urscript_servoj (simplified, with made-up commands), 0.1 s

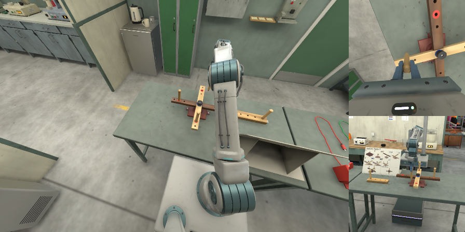R joints -20 53 -26 56 22 75 99, 718 95 199, 0 0 -100, -98 19 0, 17. Torso joints 587. Base. Camera -7 170 728, 55 15 -82, 27 -96 0
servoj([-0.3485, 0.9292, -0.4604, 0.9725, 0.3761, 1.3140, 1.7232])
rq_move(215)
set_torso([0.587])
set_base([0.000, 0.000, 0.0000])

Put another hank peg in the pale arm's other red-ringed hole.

servoj([-0.3686, 0.9847, -0.4507, 0.8690, 0.3834, 1.3541, 1.7841])
rq_move(254)
set_base([0.000, 0.000, 0.0002])
